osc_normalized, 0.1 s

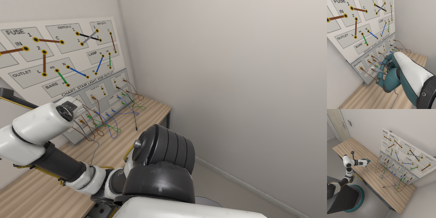R 427 -338 449, 75 -9 -66, -6 -100 7, 0, tips 20 35 106, 21 55 108, 7 45 62, -10 43 56, -22 42 51. Base. Head -84 43. Camera 1 -83 750, 8 -73 -68, -99 -11 0

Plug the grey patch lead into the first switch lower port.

[0.001, -0.009, -0.003, 0.000, 0.000, 0.000, 1.00, 0.000, 0.000, 0.000, 0.000, 0.000, 0.000, 0.000, 0.000, 0.000, 0.000, 0.000, 0.000, 0.000, 0.000, 0.000, -0.031, -0.109, -0.015, 0.000, 0.000]
